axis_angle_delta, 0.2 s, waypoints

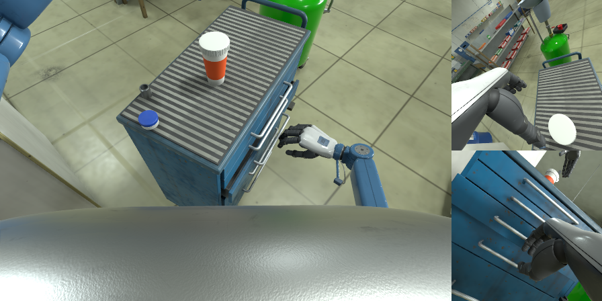R 669 -260 572, 32 55 -77, 40 66 64, 31, tips 21 41 177, 30 92 178, 5 93 178, -18 93 173, -39 96 155. L 832 55 1155, 0 0 -100, -100 0 0, 136, tips 21 15 175, 30 -149 177, 6 -149 178, -18 -150 173, -40 -147 146. Camera 126 -2 1465, 51 0 -86, -1 -100 0

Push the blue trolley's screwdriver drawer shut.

right position: 0.4 0.7 0.1; rotation: -0.10 -0.77 -0.63 0.3; gripper: 3.2; thumb: 0.0 0.0 -0.1; index: 0.0 0.0 0.0; middle: 0.0 0.3 0.1; little: 0.0 0.0 0.0
left position: 0.0 0.0 0.0; rotation: -0.76 -0.64 -0.03 0.1
